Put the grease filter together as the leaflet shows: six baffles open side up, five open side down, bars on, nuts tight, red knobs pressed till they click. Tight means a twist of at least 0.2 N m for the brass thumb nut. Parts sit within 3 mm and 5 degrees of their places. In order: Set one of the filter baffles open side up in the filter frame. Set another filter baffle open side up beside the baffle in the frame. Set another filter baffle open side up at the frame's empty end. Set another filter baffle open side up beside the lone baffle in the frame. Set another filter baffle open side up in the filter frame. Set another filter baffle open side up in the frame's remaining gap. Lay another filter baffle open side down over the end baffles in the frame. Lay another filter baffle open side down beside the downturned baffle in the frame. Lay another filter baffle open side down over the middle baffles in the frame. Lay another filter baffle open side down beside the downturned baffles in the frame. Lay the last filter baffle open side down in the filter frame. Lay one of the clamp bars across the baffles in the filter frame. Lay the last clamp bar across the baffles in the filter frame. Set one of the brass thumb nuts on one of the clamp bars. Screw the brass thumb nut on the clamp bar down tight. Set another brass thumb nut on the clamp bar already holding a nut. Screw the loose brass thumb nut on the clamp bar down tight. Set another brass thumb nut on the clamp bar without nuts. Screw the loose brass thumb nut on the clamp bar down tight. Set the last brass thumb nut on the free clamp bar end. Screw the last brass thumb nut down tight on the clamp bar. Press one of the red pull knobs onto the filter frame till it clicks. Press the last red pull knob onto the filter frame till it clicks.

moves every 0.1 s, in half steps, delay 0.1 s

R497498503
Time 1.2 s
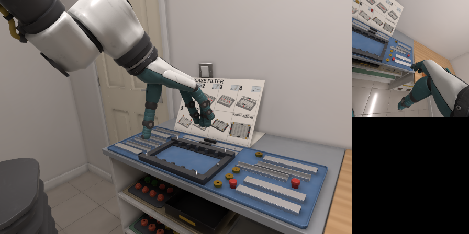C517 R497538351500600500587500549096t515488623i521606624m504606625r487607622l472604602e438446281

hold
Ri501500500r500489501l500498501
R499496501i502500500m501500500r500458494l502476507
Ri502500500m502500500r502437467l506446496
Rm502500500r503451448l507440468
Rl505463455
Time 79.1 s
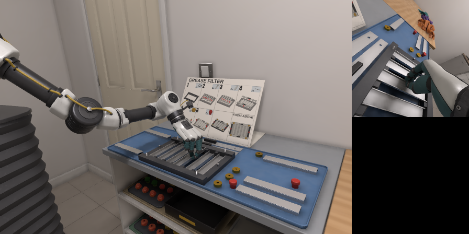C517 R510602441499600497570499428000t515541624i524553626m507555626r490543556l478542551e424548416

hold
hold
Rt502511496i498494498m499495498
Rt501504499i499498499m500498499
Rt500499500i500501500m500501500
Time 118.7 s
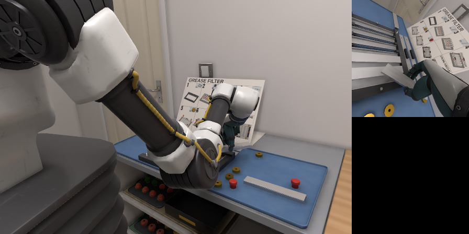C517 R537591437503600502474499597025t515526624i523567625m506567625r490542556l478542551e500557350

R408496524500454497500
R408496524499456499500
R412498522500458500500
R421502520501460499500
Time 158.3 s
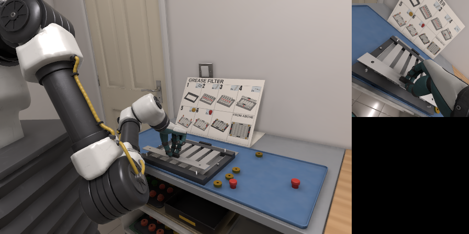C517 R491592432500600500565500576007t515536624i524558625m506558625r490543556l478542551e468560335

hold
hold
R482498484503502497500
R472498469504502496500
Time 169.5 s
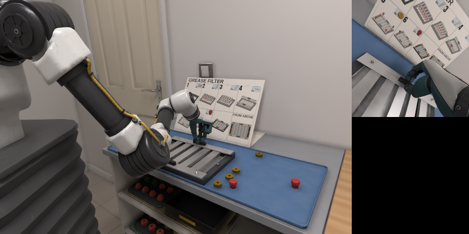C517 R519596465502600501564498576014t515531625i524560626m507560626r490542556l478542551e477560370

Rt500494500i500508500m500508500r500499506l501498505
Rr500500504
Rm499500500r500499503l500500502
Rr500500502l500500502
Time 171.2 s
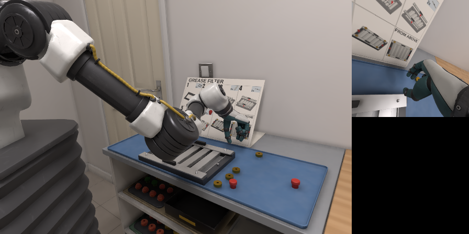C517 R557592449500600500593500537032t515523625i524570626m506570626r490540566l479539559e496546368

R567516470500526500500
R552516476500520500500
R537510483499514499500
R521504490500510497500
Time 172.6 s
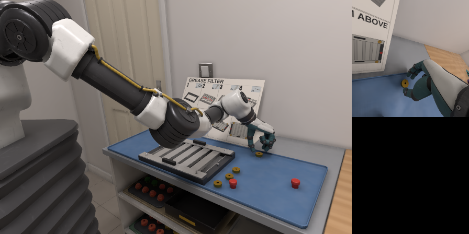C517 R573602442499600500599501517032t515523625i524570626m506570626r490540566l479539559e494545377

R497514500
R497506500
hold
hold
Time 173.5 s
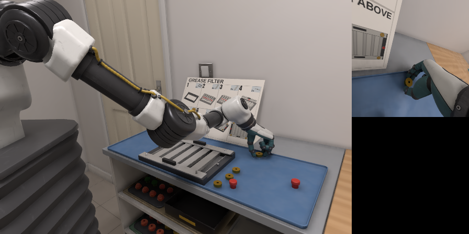C517 R573605442499600500599501517021t515528625i524565626m506565626r490540566l479539559e493546379

Rt500500499i500499500m500494500
Rt500509497i499495498m500496497r500500499l500500499
Rt502520494i498491497m500492496r500500497l500500497
Rt502521494m500493496
R499490499t502518495r500500497l501500497
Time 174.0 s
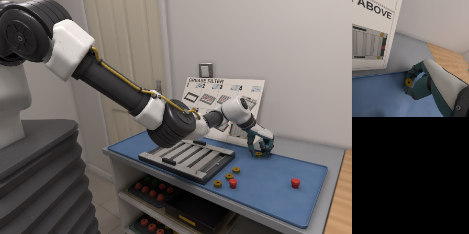C517 R573605442499600500599501517018t515530624i524563626m506563625r490540564l479539557e493546379

R497482497i499491497r500500497
R499468499r500500497l501501498
R497452500r500500497l500500498
R490444499500496500500
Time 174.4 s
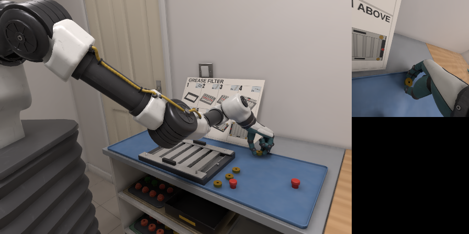C517 R573599442500600500599500517018t515530624i524563625m506563625r490540560l479540554e495544376

R475448497500492500500i498491497r500501497l500500498
R456460498500486500500
R436474501500478500500t502520493i498489496m499491496l500501498
R424486500500474500500t502523492i498488496m499490496r500501499
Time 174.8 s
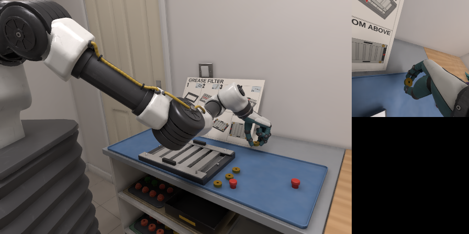C517 R565591442500600500596500527018t515530624i524563625m506562625r490541558l479540552e499543365

R421494500500474500500t503525491i498487496m500489495l500501499
R428500501500474503500m500489495r499501499l500501499
R439502501500478503500t502524491r499501499
R450502501500482500500
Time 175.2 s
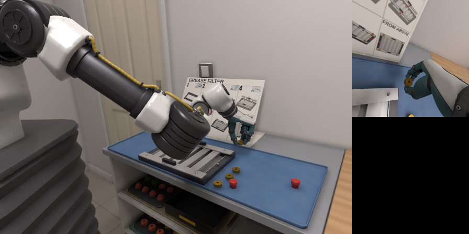C517 R552591442500600500591500542017t516531624i525563625m506562625r490542557l478541551e499541355

R462502501500488500500
R476504501500492500500
R487510501
R494510500
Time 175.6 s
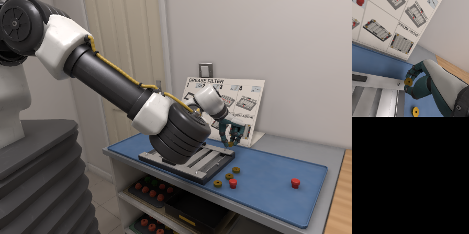C517 R545593442500600500587500550017t516531624i525563625m506563625r490542556l478541551e498543352

hold
R500498500
hold
hold
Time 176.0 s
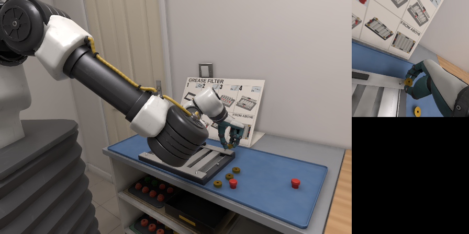C517 R545594442500600500587500550017t516531624i525563625m506563625r490542556l478541551e498543353

hold
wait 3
R483496511
R470498521
R475500517
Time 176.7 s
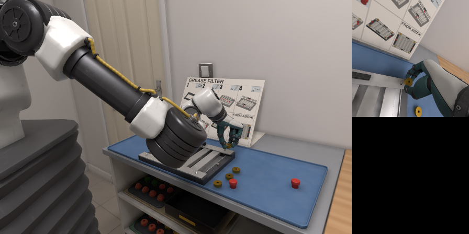C517 R542594444500600500587500549017t516531624i525563625m506563625r490542556l478541551e495546355

hold
R497502500
R500506500i497486495r500501499
R500510500
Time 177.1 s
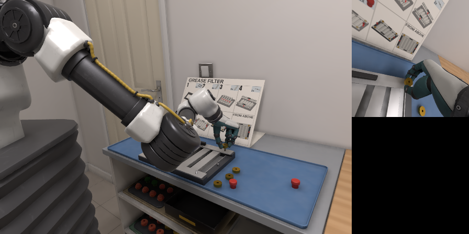C517 R541595445500600500587500550017t516531624i525563625m506563625r490542556l478541551e493548356

R497510500
R497504500500500500500
hold
hold
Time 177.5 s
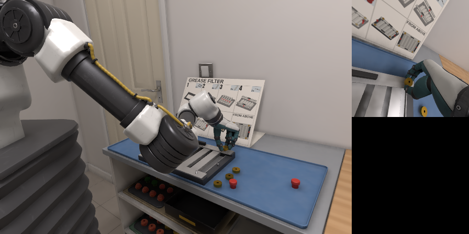C517 R541597445500600500587500549017t515531624i525563625m506563625r490543556l478541551e493549356

hold
hold
R496496501
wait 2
Rt501512497i498493498m500494498
Rt501500500i500500501m500499500
Rt500498500i500502500m500502500
Rt500496500i500504500m500504500
Rt500492500i500508499m500508499r500499502l500499501
Ri499508499m501508499r500498506l501498505
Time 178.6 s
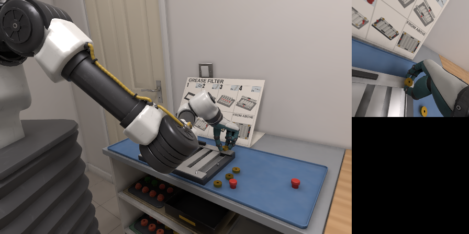C517 R541597445500600500587500549024t515527624i525566626m506567626r490543556l478541551e492549356

Rt500496500i499504500m501505500r500499504
Rm500501500r500499503
R496498510r500499505l500500502
R487498527m500499500
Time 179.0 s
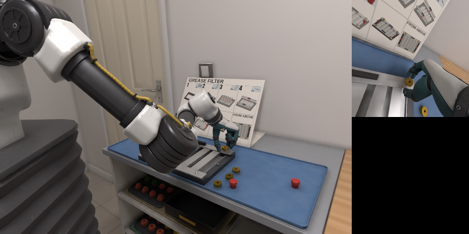C517 R541597445500600500587500550036t515522624i524572626m506573625r490541561l479539555e492549357

R476498527r500500504l500500502
R467496510500500500500
R484496473l500500502
R521498431
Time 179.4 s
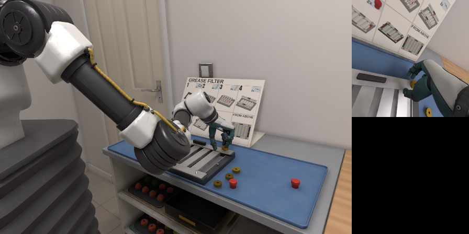C517 R536597448500600500587500550036t515522624i524572626m507574625r490540566l478539558e489552358

R550498436l501500502
R555500485m499493499
R532496538i499496499m500498500
R489496574
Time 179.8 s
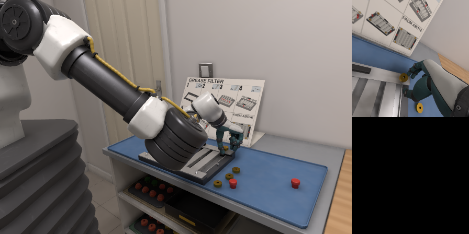C517 R546597442500600500587500550035t515522624i524572626m506572625r490540566l479539560e495546355

R452496559
R435494522
R463498466t504505500
R510498422t501502500
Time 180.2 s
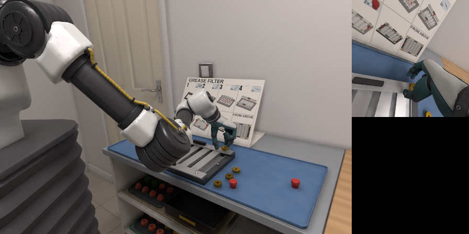C517 R537597450500600500587500550035t515521624i524571625m507571625r490540566l479539560e489552358

R545496432
R557500483
R532498538
R487494575
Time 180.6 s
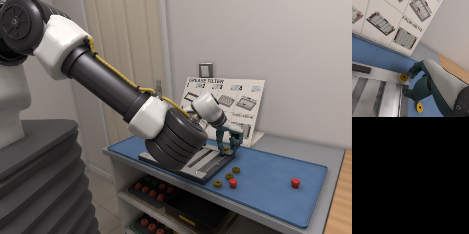C517 R546597443499600500587500550034t515522624i524572625m507572625r490540566l479539560e495546355

R453494561
R435494522
R462498467t504504500
R510500422t501501500
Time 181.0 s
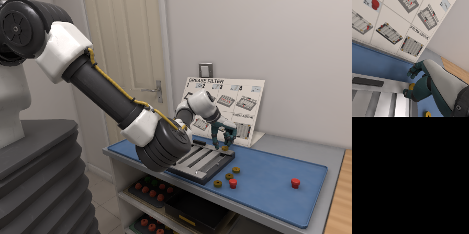C517 R537597448500600500587500550035t515522624i524572625m507572626r490540566l479539560e489552358

R545498435
R557498483
R531496540
R489494574
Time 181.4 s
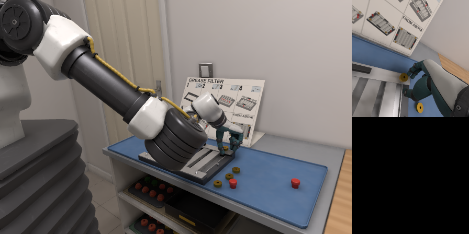C517 R546597443499600500587500550034t516522624i524572625m507572625r490540566l479539560e495546355

R453496561
R435494522
R462498467
R511498424
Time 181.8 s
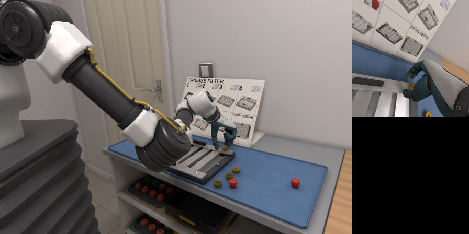C517 R537597450500600500587500550035t515521624i524572625m507572625r490540566l479539560e489552358

R547498434
R555500485
R531496540i499496500
R489494574i500499500
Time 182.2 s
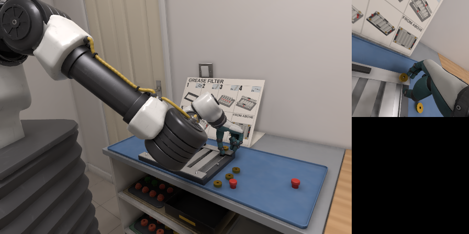C517 R546597443499600500587500550034t515522624i524572625m507572625r490540566l479539560e495546355

R453496561
R435494522
R462498465
R510498422
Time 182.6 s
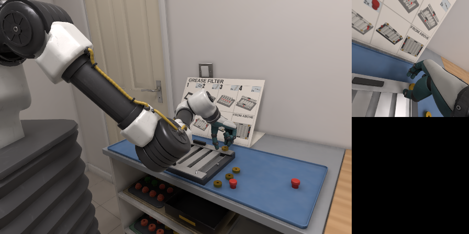C517 R537597450500600500587500550035t515521624i524571625m507572625r490540566l479539560e489552358

R547496434
R557500483i499499500
R541498521
R516494524
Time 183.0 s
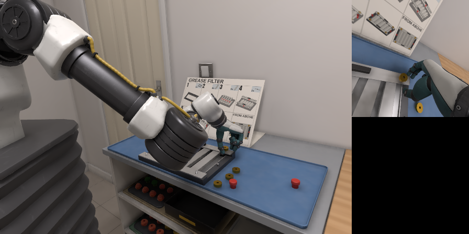C517 R546597441500600500587500550034t515522624i524572625m507572625r490540566l479539560e496545354

R501494510
hold
hold
hold
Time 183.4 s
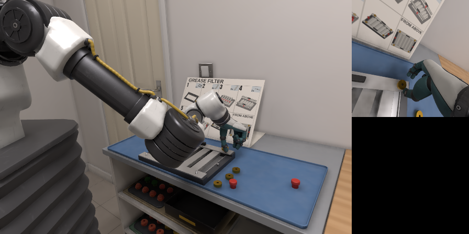C517 R547597443500600500587500550034t515522624i523571625m507572625r490540566l479539560e496545355

hold
R500498500
hold
hold
hold
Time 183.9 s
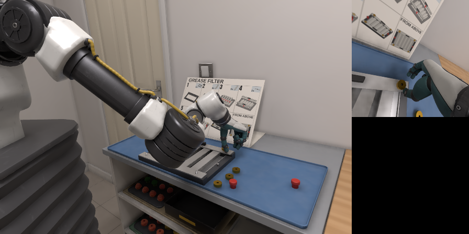C517 R547597443500600500587500550034t515522624i523571625m507572625r490540566l479539560e496545355

R480498534
R459496561
R438494542501500501500t504501500
R439494498t509507500
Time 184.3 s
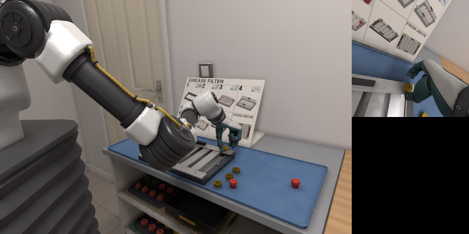C517 R539597450500600500587500550036t514520624i523571625m507572625r490540566l479539560e489552362

R483500443
R530498422t500501500
R555500456
R549500513
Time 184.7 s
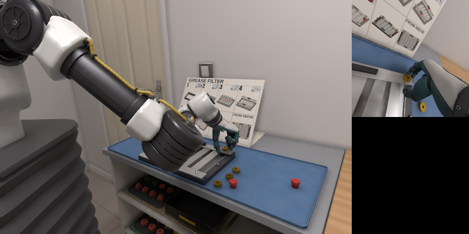C517 R543597440500600500587500550035t515522624i524573626m507572625r490540566l479539560e497543350

R511496559
R470494572
R441494542
R442494496t509507500
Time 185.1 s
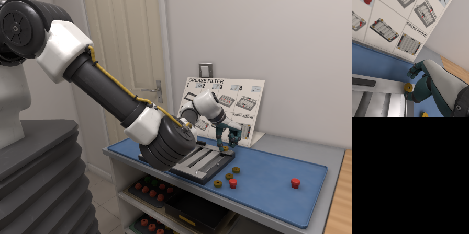C517 R540597451499600500587501550037t513520625i523572625m507572625r490540566l479539560e489552362

R485500442t503503500
R531498421t500501500
R555500453t499500500
R549498510
